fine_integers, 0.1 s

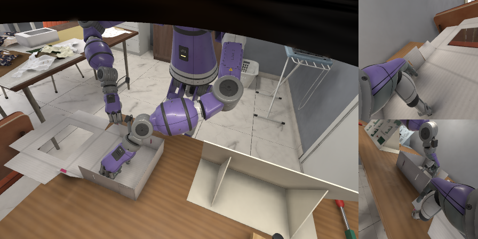R 386 -106 23, 1 17 -98, 72 69 13, 14, tips 15 26 125, 15 67 125, 6 43 74, -10 40 66. L 580 58 14, 0 -12 -99, -97 23 -2, 64, tips 18 10 122, 15 -94 127, 6 -43 74, -10 -40 66. Base. Camera 798 402 607, -67 -34 -66, -52 85 10
38637,-10610,2305,-11913,-28270,-2520,1409,1473,2617,12465,1515,6709,12536,634,4343,7421,-990,4020,6634,58018,5815,1360,19054,-23990,1347,6368,1769,1006,12243,1535,-9420,12656,644,-4304,7406,-972,-4009,6621,0,0,0

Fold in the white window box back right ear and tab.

38793,-10689,1488,-11947,-28361,-3040,1417,1536,2664,12476,1474,6657,12525,626,4336,7422,-992,4019,6642,57821,5927,-36,19070,-23945,1180,6243,1903,764,12284,1553,-9669,12641,642,-4309,7343,-973,-3975,6620,12,-15,0
